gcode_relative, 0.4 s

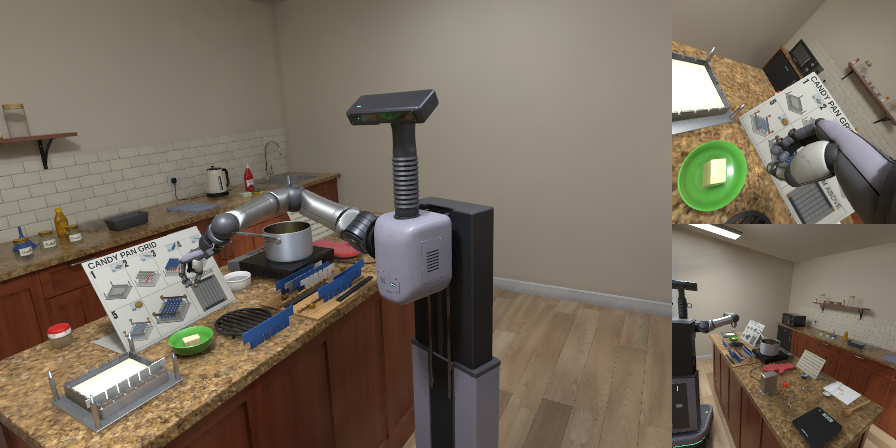R 520 -383 197, 10 -8 -99, 66 -74 13, 8, tips 12 29 104, 20 49 106, 5 49 105, -8 34 56. Base. Camera 818 866 657, -52 -82 -26, -83 55 -8

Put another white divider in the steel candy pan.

G91 G1 X-1.5 Y0.4 Z1.2 A0.0 B0.0 C0.0 S7.3
M100 (base) -63.7 3.0 -8.4
